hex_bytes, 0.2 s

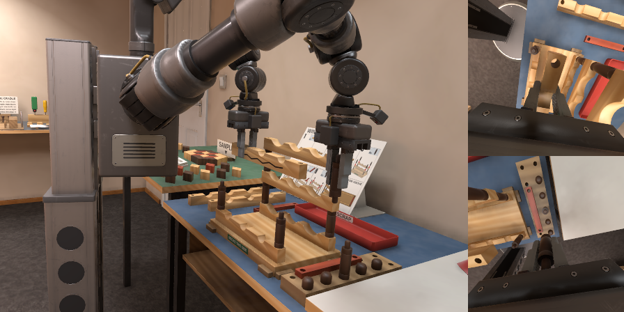R 221 187 764, 0 100 0, 49 0 -87, 22. L 45 197 1085, 0 100 0, 87 0 49, 24. Base. Camera 439, 1 19 98, 100 -5 0

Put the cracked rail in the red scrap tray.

800800800800800800FEF7FEA0963B800800800FF8800800800
